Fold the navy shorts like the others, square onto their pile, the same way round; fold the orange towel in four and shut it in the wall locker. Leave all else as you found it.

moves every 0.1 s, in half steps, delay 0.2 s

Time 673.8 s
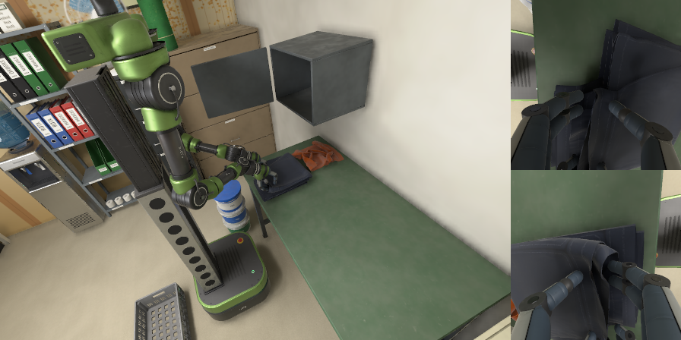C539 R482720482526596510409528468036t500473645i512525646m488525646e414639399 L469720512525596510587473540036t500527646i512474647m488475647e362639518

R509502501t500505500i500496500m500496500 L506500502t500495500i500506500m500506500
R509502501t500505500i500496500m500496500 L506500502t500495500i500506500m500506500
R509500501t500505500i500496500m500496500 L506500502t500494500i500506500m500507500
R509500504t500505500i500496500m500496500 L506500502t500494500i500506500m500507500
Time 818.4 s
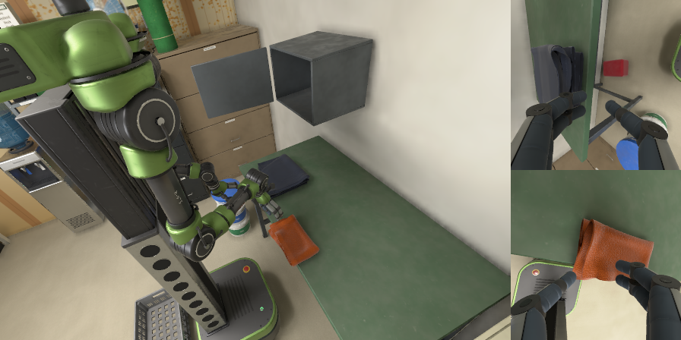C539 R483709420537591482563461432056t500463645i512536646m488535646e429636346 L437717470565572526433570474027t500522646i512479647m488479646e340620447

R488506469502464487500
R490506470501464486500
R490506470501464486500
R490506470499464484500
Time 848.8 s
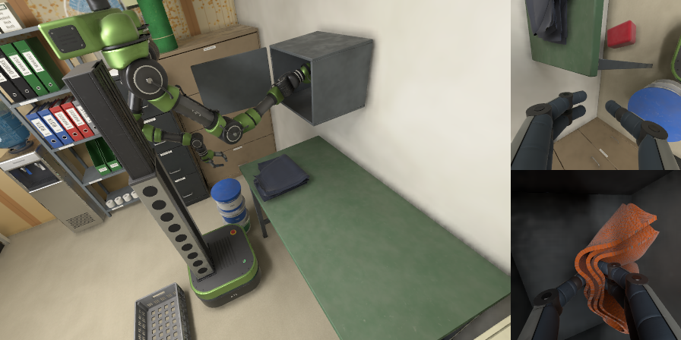C539 R573605541588533534469594488007t500484648i512509649m488507649e451616467 L409718548565572525433570474027t500522646i512479647m488479646e312620526

R482530504495500511500
R471534506496498512500
R468532506495500514500
R467532508495500514500
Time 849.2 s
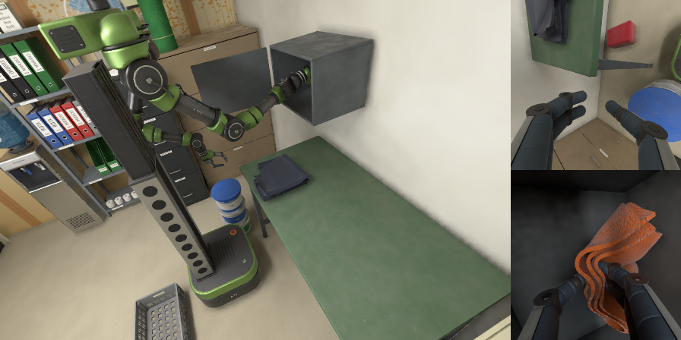C539 R572610542586539533464592486007t500484648i512509649m488507649e450616468 L408717548565572525433570474027t500522646i512479647m488479646e312620526

R464530508495500514500
R461528509495500514500
R459526509495500514500
R457522508495500514500
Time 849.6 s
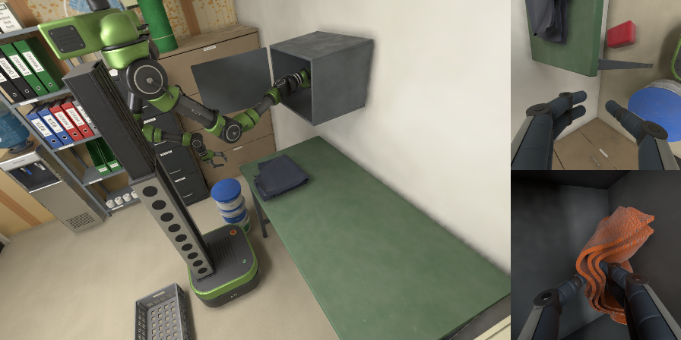C539 R567616543583546532457589484007t500485648i512509649m488507649e448618468 L408718548565572525433570474027t500522646i512479647m488479646e312620526

R457520508493500512500
R461516506495500511500
R466514505496500509500
R475508504497500508500
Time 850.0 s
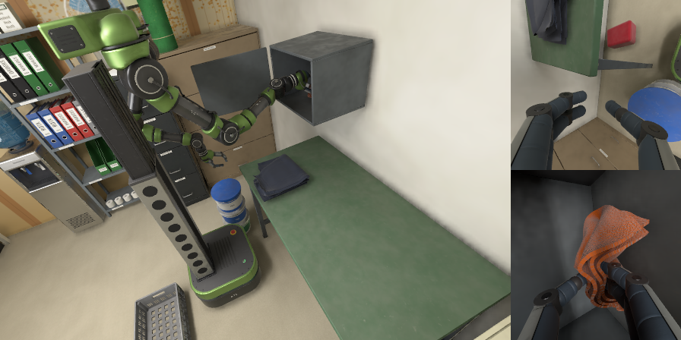C539 R561620545579553530450585481007t500485648i512509650m488508649e445620468 L408717548565572525433570474027t500522646i512479647m488479646e312620526

R482504501
hold
hold
R497498498502500501500
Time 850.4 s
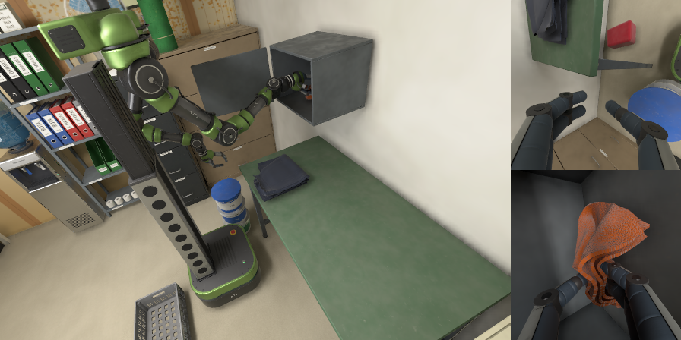C539 R556622546577557529447582479007t500485647i512509650m488508650e442621468 L408718548565572525433570474027t500522646i512479647m488479646e312620526

hold
hold
hold
hold
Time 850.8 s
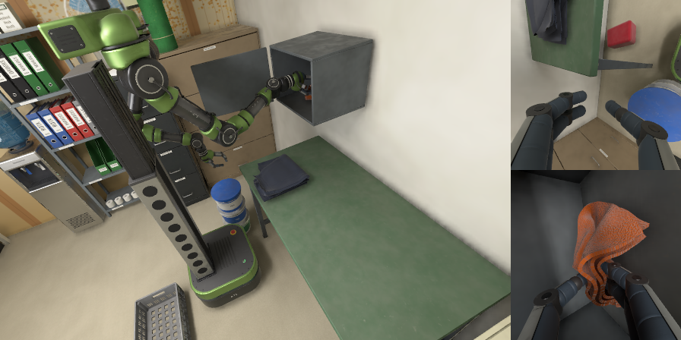C539 R556622546576557529446582480007t500485647i512509650m488508650e442621468 L408718548565572525433570474027t500522646i512479647m488479646e312620526

hold
R498496496
R498494493
hold
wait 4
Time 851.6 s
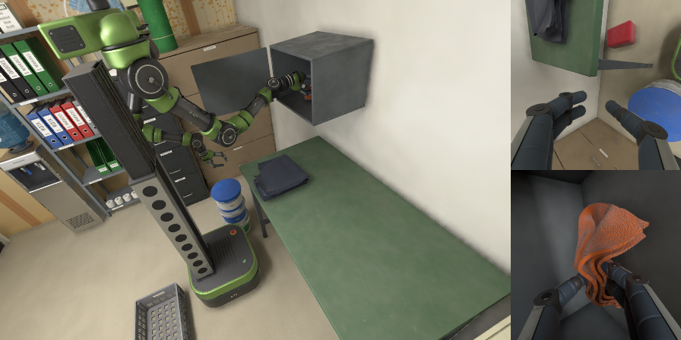C539 R556621546576557529446582480007t500485647i512509650m488508650e442621467 L408718548565572525433570474027t500522646i512479647m488479646e312620526

R494502498499500502500
R490504497498500503500
R482510494497500508500
R476514492496500509500
R471516492496500512500
R471518492496500512500
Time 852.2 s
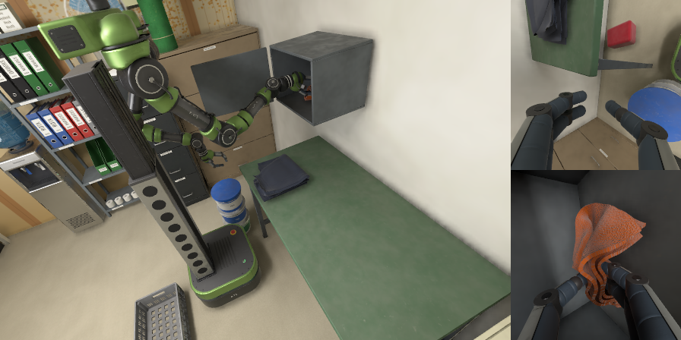C539 R554623545575560529444580478007t500485647i512509650m488508650e442621467 L409718548565572525433570474027t500522646i512479647m488479646e312620526

R471518492496500512500
R473516493495498511500
R474516491495498511500
R475516489496500509500
